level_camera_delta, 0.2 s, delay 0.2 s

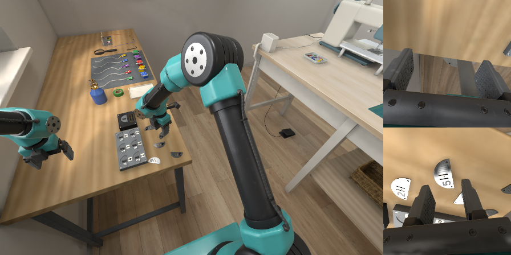R -146 647 584, 0 100 0, 77 0 -63, 43. L -495 550 349, 0 100 0, 93 0 36, 94. Camera 700, 0 74 67, 100 0 0

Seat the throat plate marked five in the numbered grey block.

R499507500500501500500 L500500500
